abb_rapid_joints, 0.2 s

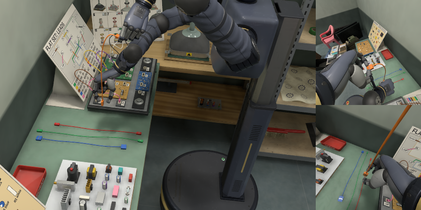R joints 62 -1 -79 82 27 -75 91, 545 177 951, -1 34 -94, 100 -6 -3, 13, tips 15 27 125, 15 66 125, 6 44 74, -10 41 66, -21 39 60. L joints 143 26 -120 116 -80 101 -11, 478 185 1237, 42 0 -91, -1 -100 0, 4, tips 18 -34 106, 18 -61 107, 7 -45 63, -10 -42 56, -22 -42 51. Torso joints 756. Base. Camera 308 1279 1899, 1 -76 -65, -99 -8 7
T_ROB_R: MoveAbsJ [62.1,-1.3,-78.6,81.9,26.7,-75.0,91.3], vmax, fine, tool0;
T_ROB_R: g_MoveTo 12.9;
T_ROB_R: Set_thumb [14.8,27.1,124.6];
T_ROB_R: Set_index [15.4,66.2,125.2];
T_ROB_R: Set_middle [6.4,43.9,74.0];
T_ROB_R: Set_ring [-9.7,40.7,66.3];
T_ROB_R: Set_little [-20.9,39.5,59.6];
T_ROB_L: MoveAbsJ [142.7,26.2,-120.3,115.8,-80.3,101.0,-10.5], vmax, fine, tool0;
T_ROB_L: g_MoveTo 4.2;
T_ROB_L: Set_thumb [17.8,-33.7,105.8];
T_ROB_L: Set_index [18.1,-60.7,107.3];
T_ROB_L: Set_middle [6.5,-45.0,62.6];
T_ROB_L: Set_ring [-10.1,-42.4,56.0];
T_ROB_L: Set_little [-21.9,-41.8,50.6];
Set_torso [755.9];
Set_base [0.0,0.0,0.0];

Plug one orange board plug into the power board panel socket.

T_ROB_R: MoveAbsJ [62.1,-1.8,-78.6,81.4,26.4,-74.9,91.4], vmax, fine, tool0;
T_ROB_R: g_MoveTo 13.3;
T_ROB_R: Set_thumb [15.0,26.5,124.6];
T_ROB_R: Set_index [14.9,66.1,124.5];
T_ROB_R: Set_middle [6.4,44.0,74.2];
T_ROB_R: Set_ring [-9.8,40.9,65.5];
T_ROB_R: Set_little [-20.7,39.5,59.7];
T_ROB_L: g_MoveTo 0.2;
T_ROB_L: Set_thumb [18.4,-38.4,103.1];
T_ROB_L: Set_index [18.8,-55.6,104.7];
T_ROB_L: Set_middle [6.5,-45.0,62.5];
T_ROB_L: Set_ring [-10.6,-41.8,56.7];
T_ROB_L: Set_little [-21.3,-41.4,51.3];
